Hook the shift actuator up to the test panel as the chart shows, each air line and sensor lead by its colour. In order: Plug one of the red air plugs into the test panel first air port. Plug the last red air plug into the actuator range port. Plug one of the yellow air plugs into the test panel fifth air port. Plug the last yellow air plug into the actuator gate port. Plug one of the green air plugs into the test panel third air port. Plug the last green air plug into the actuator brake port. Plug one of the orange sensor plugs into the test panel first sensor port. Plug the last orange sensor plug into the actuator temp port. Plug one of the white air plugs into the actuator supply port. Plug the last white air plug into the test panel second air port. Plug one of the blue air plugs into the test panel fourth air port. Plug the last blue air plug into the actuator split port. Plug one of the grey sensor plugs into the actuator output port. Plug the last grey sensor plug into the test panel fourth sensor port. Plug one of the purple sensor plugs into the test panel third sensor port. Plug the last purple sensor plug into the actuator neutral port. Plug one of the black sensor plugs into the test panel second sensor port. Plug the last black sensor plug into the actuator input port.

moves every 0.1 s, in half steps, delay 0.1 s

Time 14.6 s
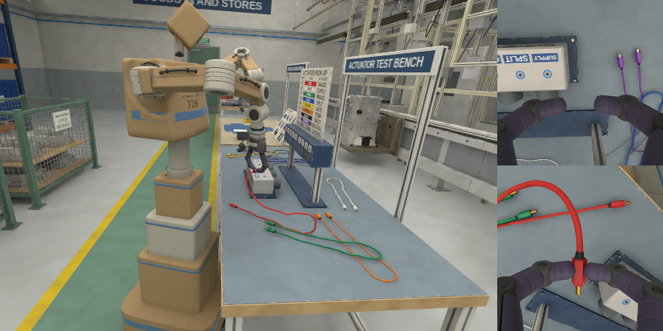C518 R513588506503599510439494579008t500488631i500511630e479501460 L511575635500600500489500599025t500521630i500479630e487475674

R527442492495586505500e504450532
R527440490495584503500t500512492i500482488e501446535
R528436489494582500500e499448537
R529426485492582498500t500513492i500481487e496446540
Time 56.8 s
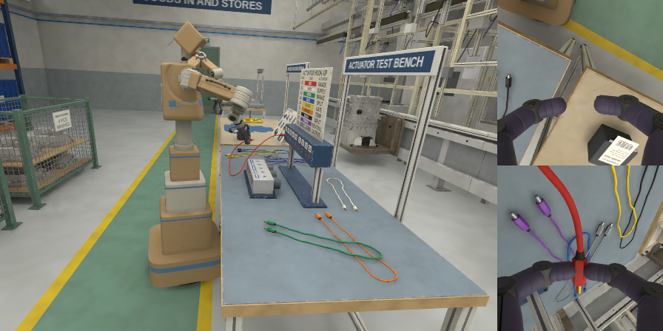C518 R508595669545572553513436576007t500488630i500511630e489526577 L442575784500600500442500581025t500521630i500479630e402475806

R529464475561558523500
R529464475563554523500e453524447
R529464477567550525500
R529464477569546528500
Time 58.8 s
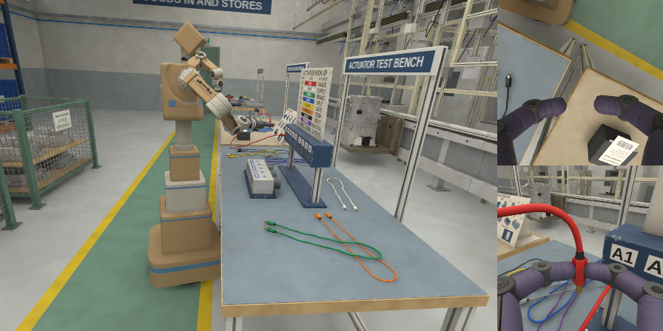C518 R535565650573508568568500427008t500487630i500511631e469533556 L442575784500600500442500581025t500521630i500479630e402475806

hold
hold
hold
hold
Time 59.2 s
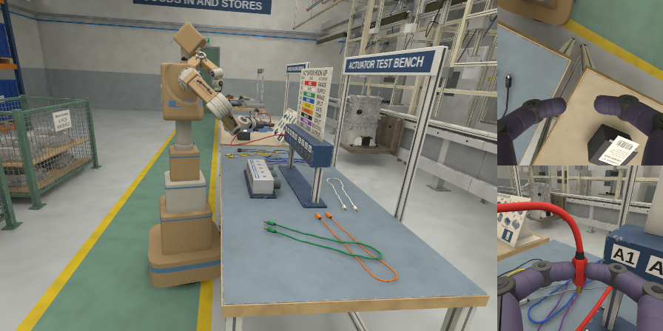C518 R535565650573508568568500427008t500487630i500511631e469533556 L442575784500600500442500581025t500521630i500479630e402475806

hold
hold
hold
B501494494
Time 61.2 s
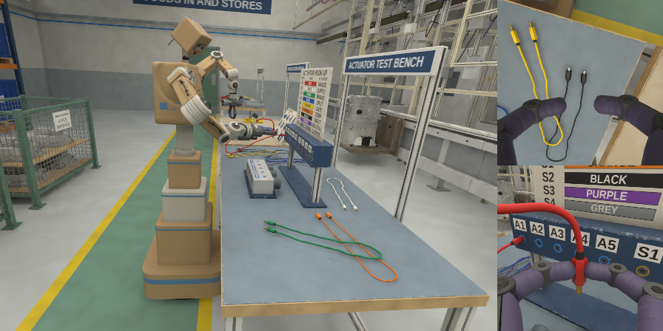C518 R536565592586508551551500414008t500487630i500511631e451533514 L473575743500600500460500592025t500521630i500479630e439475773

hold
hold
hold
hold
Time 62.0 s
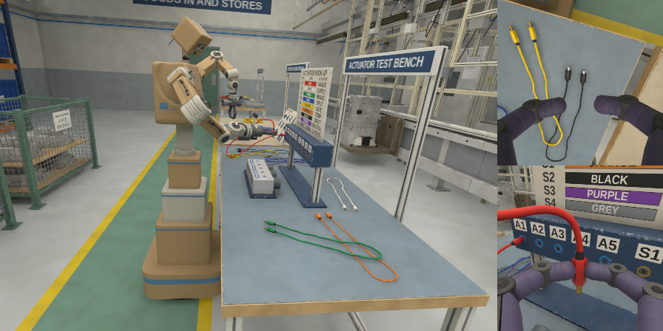C518 R536565592586508551551500414008t500487630i500511631e451533514 L473575743500600500460500592025t500521630i500479630e439475773

hold
hold
hold
hold
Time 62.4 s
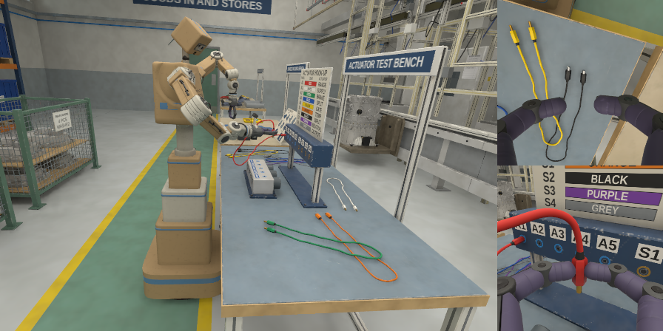C518 R536565592586508551551500414008t500487630i500511631e451533514 L473575743500600500460500592025t500521630i500479630e439475773

R482528491t500505497
R465564483502500500500
R453592485504500497500
R452604492504500497500i500492495
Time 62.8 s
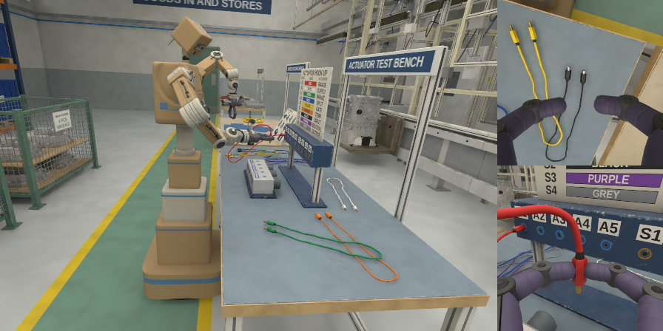C518 R530577590585507552552500414008t500487630i500511631e449539516 L473575743500600500460500592025t500521630i500479630e439475773

R457604495504500497500
R465596497504502497500e493566542
R480582499t500504498
R492562501t500506497i500490494
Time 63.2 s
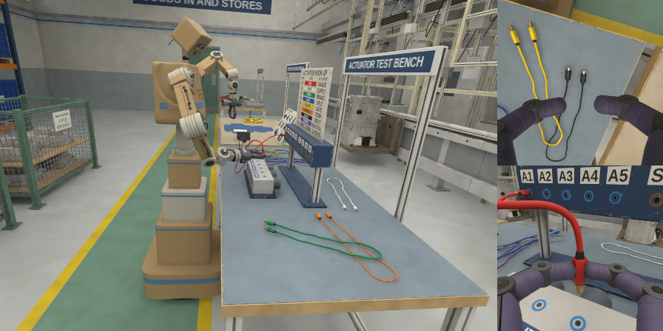C518 R523597589586504552552501414008t500487630i500511630e447552524 L473575743500600500460500592025t500521630i500479630e439475773

R496536501t500505497i500491494
Rt500506496i500489493
Rt500505497i500491494
Ri500492495
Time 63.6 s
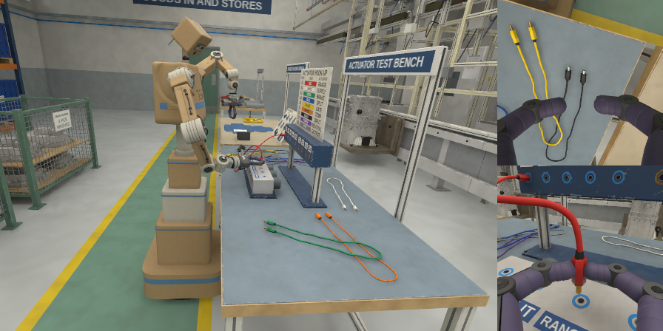C518 R523602589586504551551501414008t500487630i500511630e446556527 L473575743500600500460500592025t500521630i500479630e439475773

hold
hold
R500496498
R499496496
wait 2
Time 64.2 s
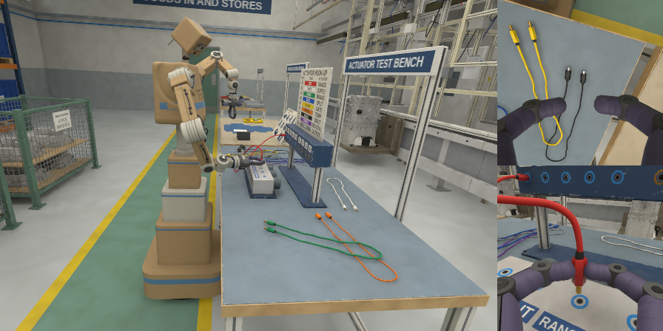C518 R523602589586504551551501414008t500487630i500511630e446555526 L473575743500600500460500592025t500521630i500479630e439475773

hold
R498506498504500497500
R497514496505498495500
R498514498
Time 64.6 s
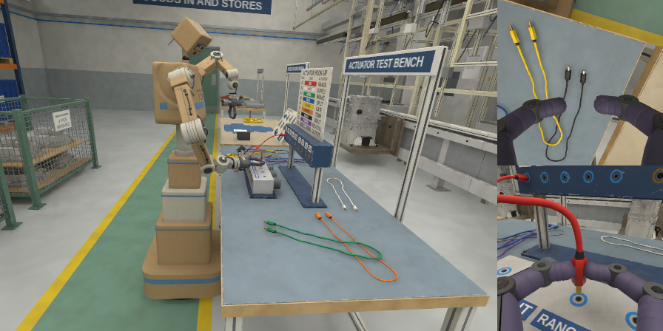C518 R523604588586502552552502414008t500487630i500511630e446558528 L473575743500600500460500592025t500521630i500479630e439475773

R498510500
R498508500
R498506498
R498504500
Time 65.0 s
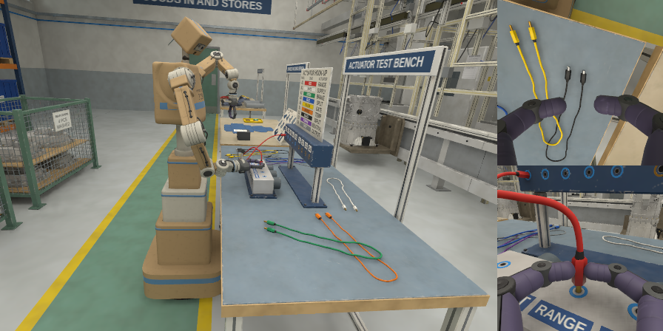C518 R523606588585501552552502415008t500487630i500511630e445559530 L473575743500600500460500592025t500521630i500479630e439475773

Ri500491495
Rt500506497i500490494
Rt500508496i500488493
Rt500510494i500484490
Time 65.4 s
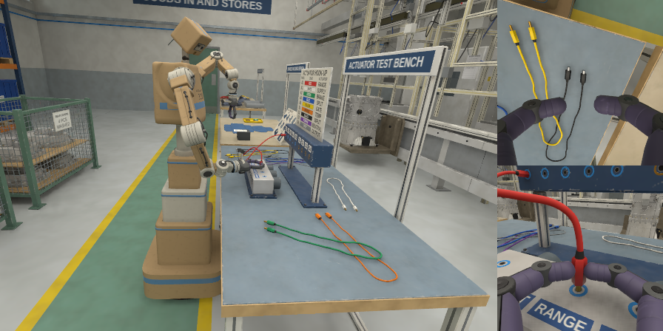C518 R523606588586501552552502414008t500487630i500511630e445560530 L473575743500600500460500592025t500521630i500479630e439475773

R498504498t500513491i500480485
R498510498t500514490i500478484
R498514500t500515490
R498514500
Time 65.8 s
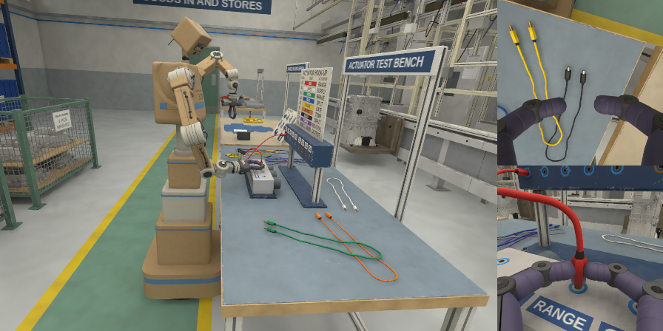C518 R523607588585501552552502415007t500488630i500511630e445561531 L473575743500600500460500592025t500521630i500479630e439475773

R496516499i500477484
R496518499
R496518499
hold
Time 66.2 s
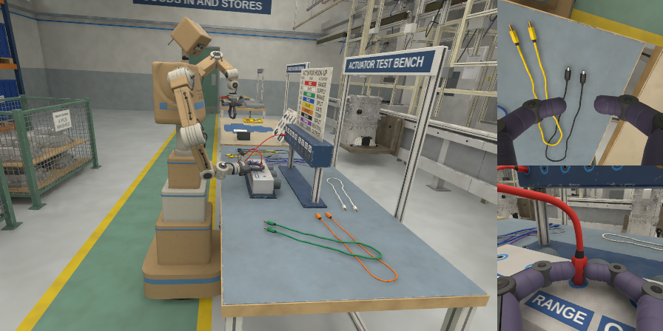C518 R523609588586500552552502414007t500487630i500511630e445562532 L473575743500600500460500592025t500521630i500479630e439475773

hold
R496502499
R496494499
hold
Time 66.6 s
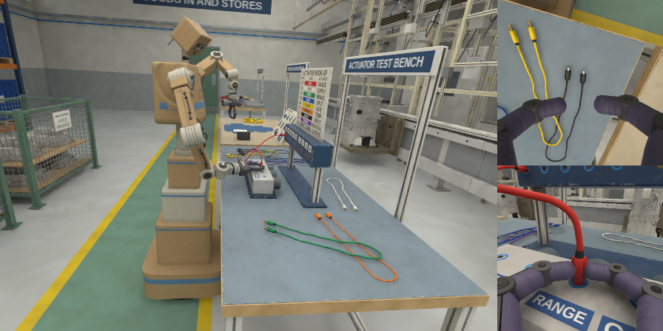C518 R523609588586502552552502414007t500488630i500511630e445561532 L473575743500600500460500592025t500521630i500479630e439475773

R498494500t500514491i500480486
Rt500515490i500479485
Ri500478484
R498496500500500500500
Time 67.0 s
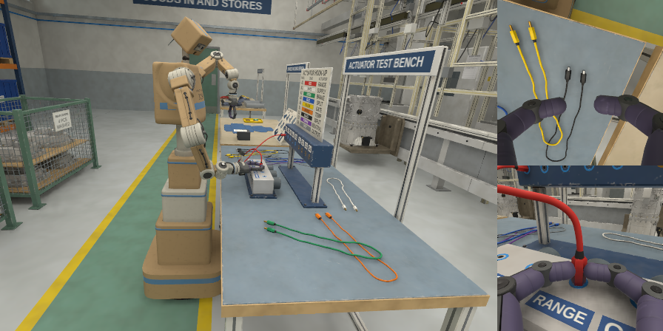C518 R523609588586502552552502414007t500488630i500511630e445561532 L473575743500600500460500592025t500521630i500479630e439475773

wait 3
Rt500513492i500480487
Rt500506497i500491495
Rt500499500i500501500
Rt500497500i500503500
R498498500t500495500i500505500
Rt500492500i500508500
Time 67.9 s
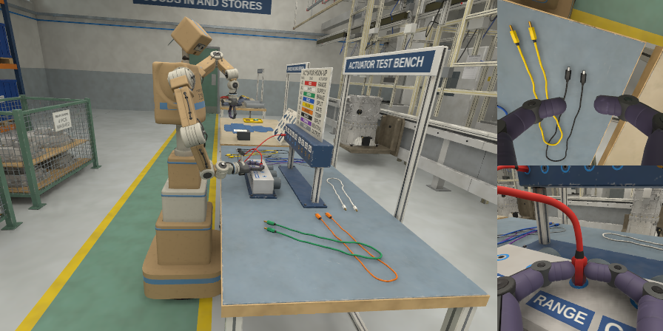C518 R523609588586502552552502414011t500486630i500512630e445561532 L473575743500600500460500592025t500521630i500479630e439475773

Rt500495500i500506500
Rt500498500
hold
hold
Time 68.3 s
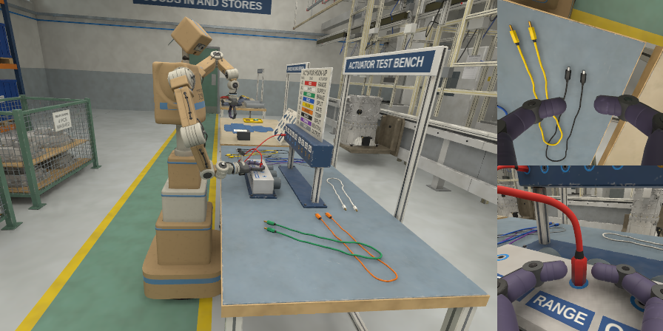C518 R523609589585502552552502414023t500480630i500519631e445561532 L473575743500600500460500592025t500521630i500479630e439475773

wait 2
R466492479
R437486462496500499500
R435476462479492497500
R453468475459482496500
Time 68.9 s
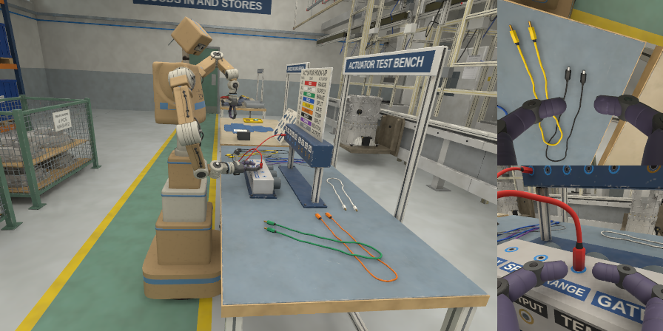C518 R515607584585503552552499415023t500480630i500519631e441559527 L473575743500600500460500592025t500521630i500479630e439475773

R471468486441476495500
R485474494428474491500
R489478498421470488500
R489476498421466488500
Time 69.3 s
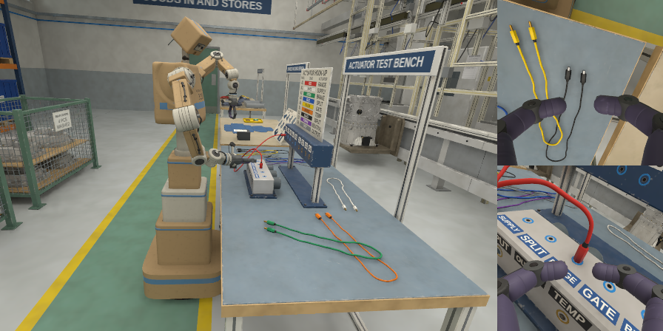C518 R510602581577525558564462433023t500480630i500519631e442541514 L473575743500600500460500592025t500521630i500479630e439475773

R487476496423464488500
R487476494425462488500
R487474492425458488500
R487472492425454490500
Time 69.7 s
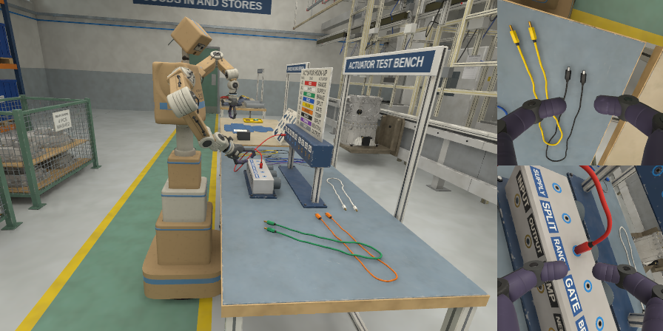C518 R507599580566552555570431482023t500480630i500519631e440525508 L473575743500600500460500592025t500521630i500479630e439475773

R487474492430452491500
R487474492432450495500
R484472490435446498500
R484470486437444500500
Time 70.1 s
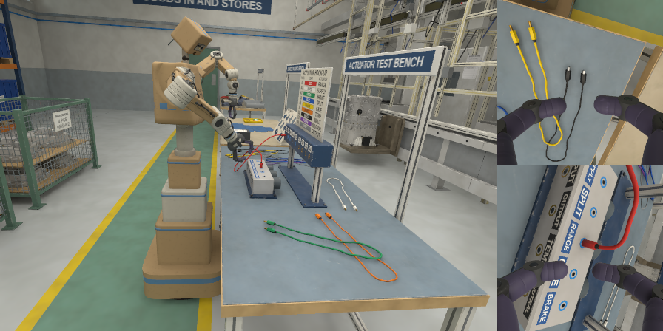C518 R503593578549576542558435549023t500480630i500519631e440515506 L473575743500600500460500592025t500521630i500479630e439475773

R483470484441440501500
R485470484444438505500e571490527
R485468482447436511500e580484530
R485464480449434512500e583480539
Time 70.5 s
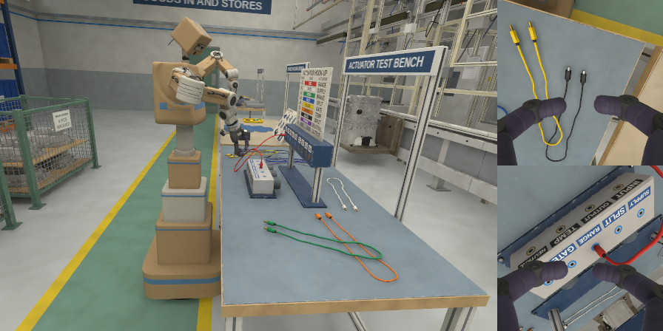C518 R500589574534589529531460586023t500480630i500519631e447514508 L473575743500600500460500592025t500521630i500479630e439475773

R480462479454432518500e579468540
R478458475457430521500e570450545
R475450468461430524500e558426543
R474446466468432527500e543408544
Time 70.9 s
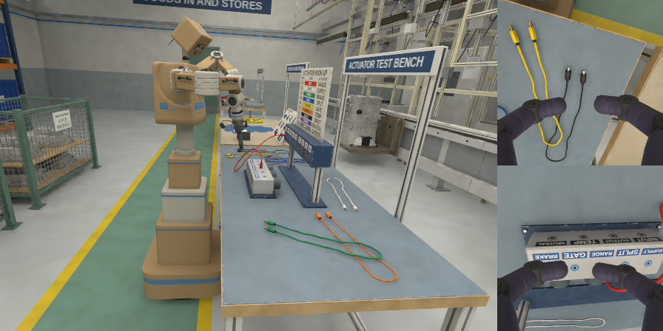C518 R495581569513599510485492599023t500480630i500519631e461507515 L473575743500600500460500592025t500521630i500479630e439475773

R484462474479458520500e525432530
hold
hold
hold
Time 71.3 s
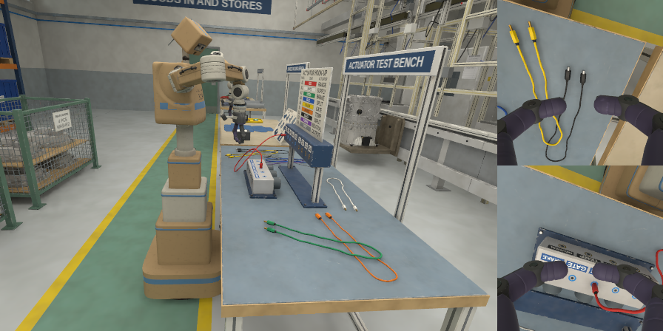C518 R492575564501600500461500592023t500480630i500519631e466495520 L473575743500600500460500592025t500521630i500479630e438475773

hold
hold
R496496503
hold
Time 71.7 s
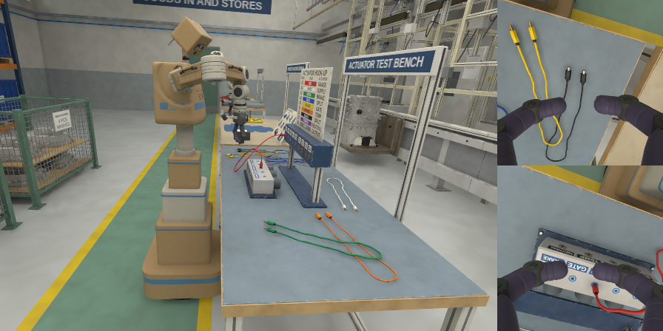C518 R492575564501600500461500592023t500480630i500519631e467494520 L473575743500600500460500592025t500521630i500479630e438475773

hold
hold
R498498500 E508500
E530500
E563500
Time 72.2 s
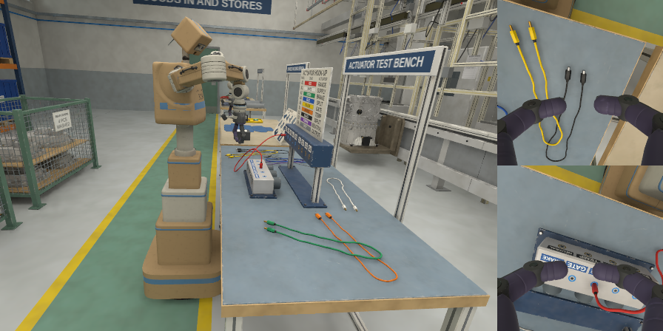C518 R492575564501600500461500592023t500480630i500519631e467494520 L473575743500600500460500592025t500521630i500479630e438475773

E598500
E623500
E634500
E628500
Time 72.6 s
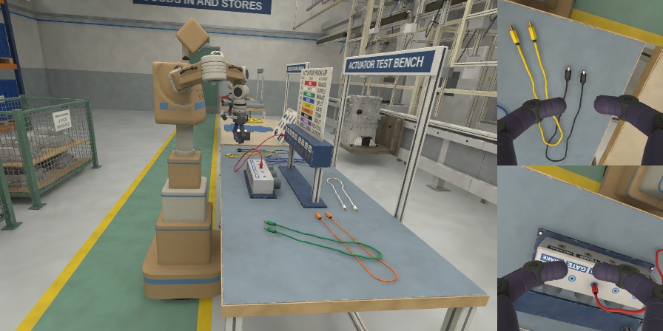C518 R492575564501600500461500592023t500480630i500519631e467494520 L473575743500600500460500592025t500521630i500479630e438475773

E606500
E573500
hold
hold
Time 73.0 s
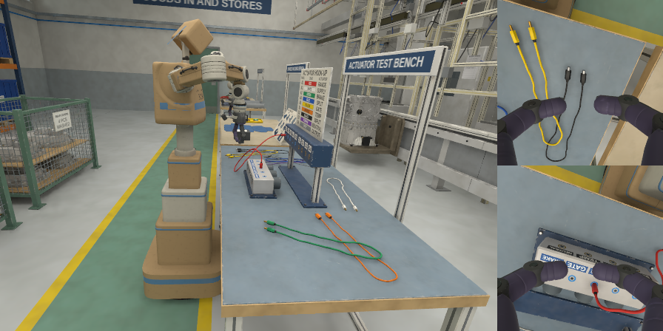C518 R492575564501600500461500592023t500480630i500519631e467494520 L473575743500600500460500592025t500521630i500479630e438475773

hold
hold
hold
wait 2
B504502500
